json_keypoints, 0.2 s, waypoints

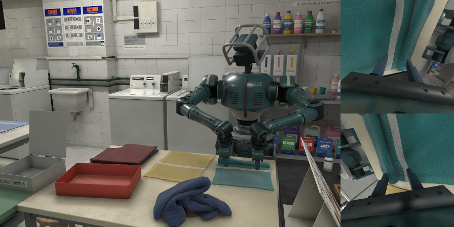R 430 -57 866, -51 1 -86, 86 -1 -51, 50. L 426 86 864, -50 0 -87, -87 -1 50, 50. Base. Camera 1801 116 1397, -93 -31 -22, -31 95 -2
{"right": {"points": [491.3, -57.4, 969.4, 400.1, -56.4, 883.9, 460.6, -57.1, 848.2]}, "left": {"points": [485.7, 87.0, 968.2, 395.6, 86.0, 881.6, 456.4, 86.8, 846.7]}, "base": [0.0, 0.0, 0.000]}

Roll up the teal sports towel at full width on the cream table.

{"right": {"points": [478.3, -57.2, 980.6, 396.0, -56.2, 885.9, 462.5, -56.9, 856.2]}, "left": {"points": [472.7, 87.0, 979.3, 391.6, 86.1, 883.8, 458.3, 86.8, 854.8]}, "base": [-0.2, 0.0, 0.000]}
